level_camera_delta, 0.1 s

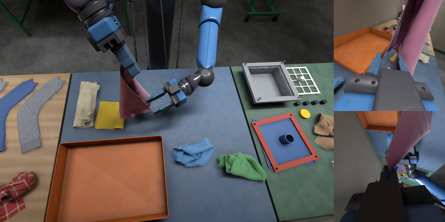R -68 324 252, 50 76 -43, -8 53 84, 6. L -24 520 239, -86 24 -45, -46 0 89, 44. Base. Camera 704, 5 92 39, 100 -6 0

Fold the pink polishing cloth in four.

R500500500500500500495 L500500500 B500500500
